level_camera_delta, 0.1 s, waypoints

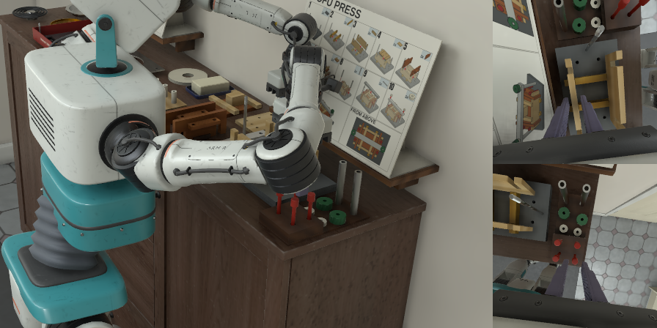R 136 791 1427, 0 100 0, 56 0 -83, 30. L 142 822 1715, -1 100 0, -83 -1 -56, 27. Base. Camera 913, 2 46 89, 100 -5 0

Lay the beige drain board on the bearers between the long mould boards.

R500500500501500500500 L490412499501501500500 B500500500
